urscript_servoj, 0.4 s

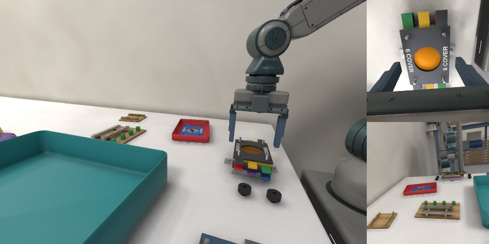R joints -21 -5 -6 128 -1 57 106, 365 82 74, 0 0 -100, -100 1 0, 94. Torso joints 375. Base. Camera 416 521 231, 28 -92 -28, -96 -29 2
servoj([-0.3648, -0.0917, -0.0980, 2.2400, -0.0096, 0.9967, 1.8576])
rq_move(38)
set_torso([0.375])
set_base([0.000, 0.000, 0.0000])

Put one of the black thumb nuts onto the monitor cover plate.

servoj([-0.3719, -0.1351, -0.1679, 2.2508, -0.0271, 1.0288, 1.2178])
rq_move(131)
set_base([0.000, 0.000, 0.0002])
